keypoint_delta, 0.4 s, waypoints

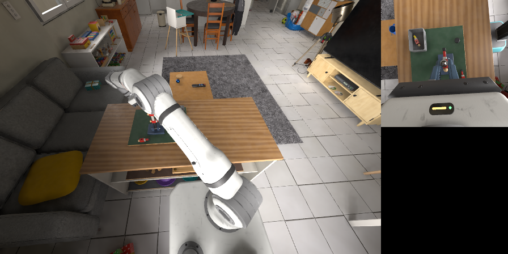R -253 579 591, 49 87 4, 8 0 -100, 16. Base. Camera 1580, 0 80 60, 100 0 0

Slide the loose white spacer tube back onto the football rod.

R500520500500501492499501508 B500500500
